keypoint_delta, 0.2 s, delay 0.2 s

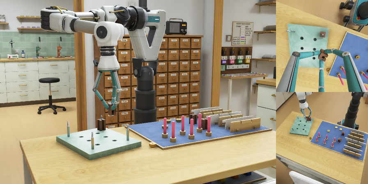R -108 252 1208, 3 100 3, 97 -4 24, 16, tips 0 -13 197, 15 6 199, -14 5 198. Base. Camera 1145, 0 16 99, 100 0 0

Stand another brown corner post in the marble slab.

R380484468520500505485500511t500504499i485494495m512496496 B500500500
